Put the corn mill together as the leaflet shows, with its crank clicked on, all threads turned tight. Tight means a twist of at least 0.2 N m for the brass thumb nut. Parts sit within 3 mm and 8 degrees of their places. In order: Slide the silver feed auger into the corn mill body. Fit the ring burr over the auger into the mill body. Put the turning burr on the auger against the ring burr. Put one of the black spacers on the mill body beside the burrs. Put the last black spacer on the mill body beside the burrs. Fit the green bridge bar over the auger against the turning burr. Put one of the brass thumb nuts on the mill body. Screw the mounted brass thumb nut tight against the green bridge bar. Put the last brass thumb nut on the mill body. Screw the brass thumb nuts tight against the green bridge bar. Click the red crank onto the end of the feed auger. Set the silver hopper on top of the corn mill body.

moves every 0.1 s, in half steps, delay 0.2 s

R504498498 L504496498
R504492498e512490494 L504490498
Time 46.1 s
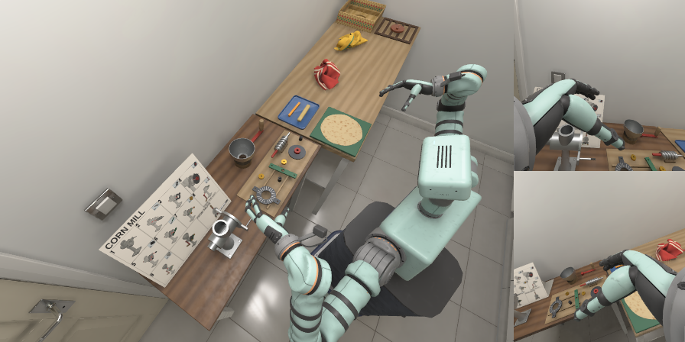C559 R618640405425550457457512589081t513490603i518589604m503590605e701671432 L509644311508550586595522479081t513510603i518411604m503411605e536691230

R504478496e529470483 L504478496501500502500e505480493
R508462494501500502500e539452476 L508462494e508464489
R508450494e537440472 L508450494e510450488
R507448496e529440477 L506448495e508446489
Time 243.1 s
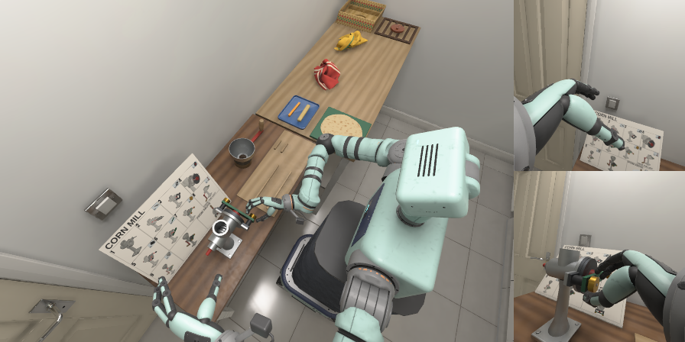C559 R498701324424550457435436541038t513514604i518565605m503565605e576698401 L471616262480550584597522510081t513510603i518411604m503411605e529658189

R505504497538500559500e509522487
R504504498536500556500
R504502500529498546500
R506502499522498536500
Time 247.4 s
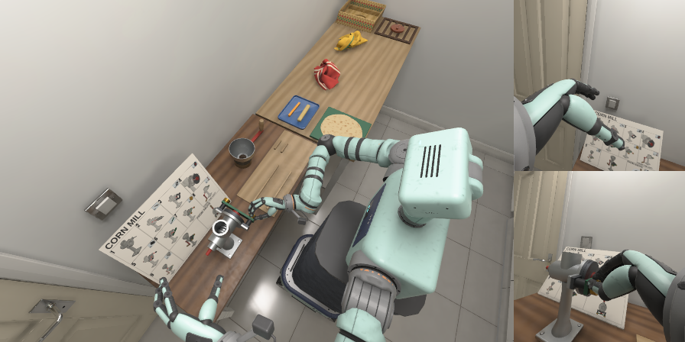C559 R499700323427551455432441542006t519534601i516550604m503556605e576698401 L472616262480550584597522510081t513510603i518411604m503411605e529658189

R522484514t500499500i500502500m500502500
R526486516i500504500m500503500
R518492509504502507500t498489502i500509501m500507500
R506500504510502515500t496484503i501512502m500508500
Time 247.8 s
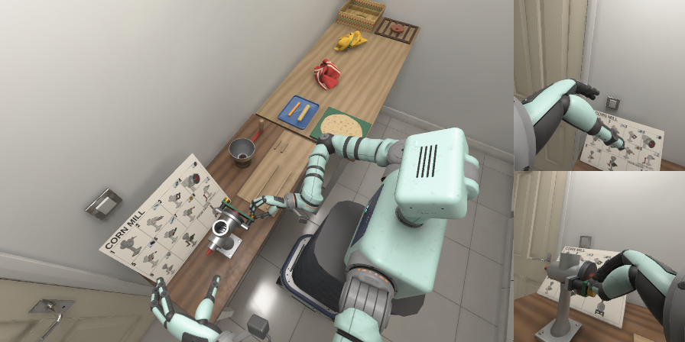C559 R500698324428552455431441543007t519534601i517550604m503556605e577697403 L470616262480550584597522510081t513510603i518411604m503411605e529658189

R500506500514500524500t495484503m500506500
R497508504520500532500t496489502i501506501
R498510505522500536500t497494501
R501510506522500536500i500502500
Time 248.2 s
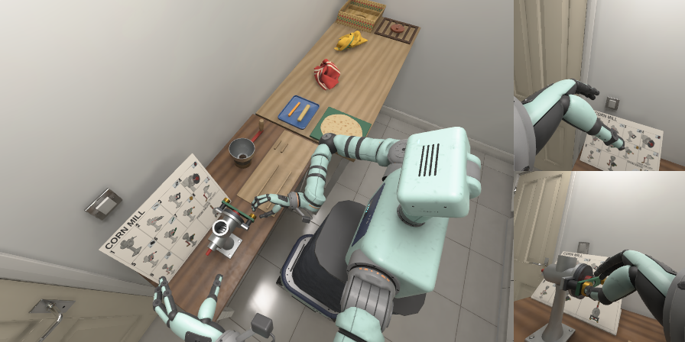C559 R502698326422547459438432539030t516520604i517561605m503564605e579699403 L471616262480550584597522510081t513510603i518411604m503411605e529658189

R503510505522500536500
R500510504522500536500t499499500
R498508501520498532500
R496508497518498527500
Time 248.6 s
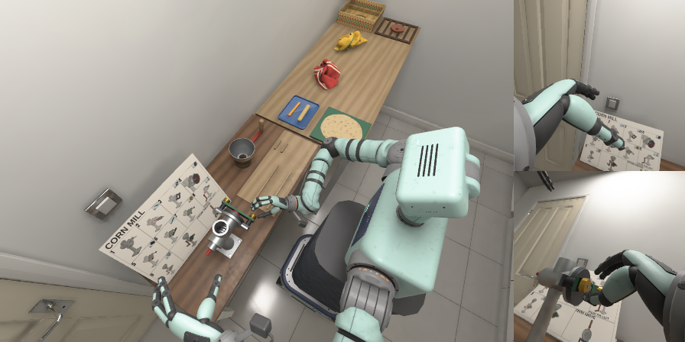C559 R501700327411531466460412526037t513515605i518564605m503565605e583705402 L471616262480550584597522510081t513510603i518411604m503411605e529658189

R494504492511500519500
R493498486
R493496486501500502500
R495496489
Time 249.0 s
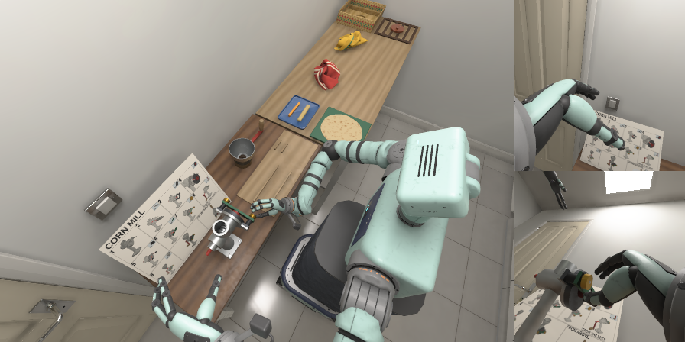C559 R499702326407516468478403513038t513514605i517565605m503565605e583707400 L471616262480550584597522510081t513510603i518411604m503411605e529658189

R499496494
hold
R503498501
hold
